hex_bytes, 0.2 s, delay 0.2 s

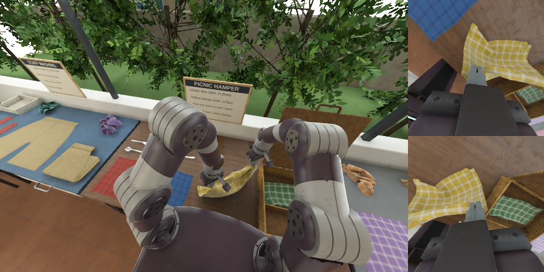R 264 649 388, -2 100 2, 92 1 39, 3. L 33 652 272, 0 100 2, 88 -1 47, 2. Base. Head 15 48. Camera 882, 0 74 67, 100 0 0

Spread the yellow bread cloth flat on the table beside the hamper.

9257B86D17FE89B848EFE9337E06CA80A8AC78EFFF800800800800800
